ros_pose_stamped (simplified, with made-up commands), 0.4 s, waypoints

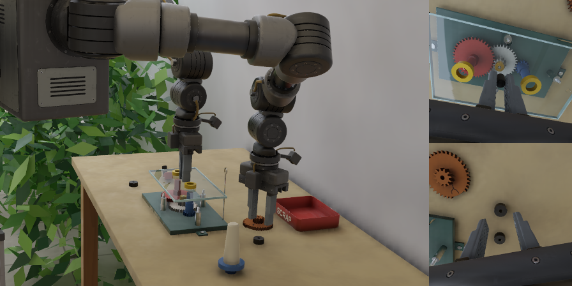R 489 -234 65, 0 0 -100, 17 -98 0, 40. L 434 11 99, 0 0 -100, -25 -97 0, 13. Base. Camera -437 -1348 627, 56 79 -26, 82 -56 5
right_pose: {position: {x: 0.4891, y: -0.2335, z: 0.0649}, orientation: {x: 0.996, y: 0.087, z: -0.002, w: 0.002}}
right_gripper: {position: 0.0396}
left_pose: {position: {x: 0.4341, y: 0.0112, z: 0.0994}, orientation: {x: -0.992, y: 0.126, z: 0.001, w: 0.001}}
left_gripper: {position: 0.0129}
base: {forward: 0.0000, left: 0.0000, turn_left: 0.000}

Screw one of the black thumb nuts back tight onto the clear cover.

right_pose: {position: {x: 0.4890, y: -0.2333, z: 0.0651}, orientation: {x: 0.996, y: 0.087, z: -0.002, w: 0.002}}
left_pose: {position: {x: 0.4339, y: 0.0107, z: 0.0864}, orientation: {x: -0.992, y: 0.126, z: 0.000, w: 0.000}}
left_gripper: {position: 0.0001}
base: {forward: -0.0001, left: 0.0000, turn_left: 0.000}
